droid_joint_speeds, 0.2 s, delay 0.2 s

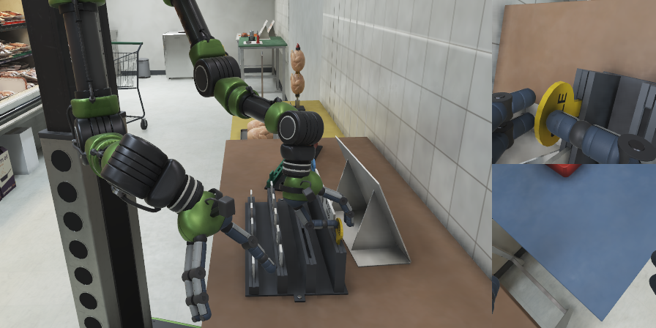R joints 47 1 104 49 -88 63, 493 -503 213, 51 -27 -81, -46 -89 0, 126, tips 0 -75 146, 12 74 147, -12 74 147. L joints -39 33 53 12 -79 54, 605 -172 139, 59 -1 -81, -76 -35 -55, 12, tips 0 -12 133, 12 -41 147, -12 -41 147. Torso joints 838. Base. Camera 666 -1011 622, -27 89 -37, 96 28 -2

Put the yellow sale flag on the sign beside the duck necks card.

[0.00, 0.00, 0.00, 0.00, 0.00, 0.00, 0.00, 0.000, 0.000, 0.000, 0.000, 0.000, 0.000, 0.000, 0.000, 0.000, 0.00, 0.00, 0.00, 0.00, 0.00, 0.00, 0.95, 0.000, 0.000, 0.000, 0.000, 0.004, 0.008, 0.000, 0.006, 0.008, 0.000, 0.000, 0.000, 0.00]
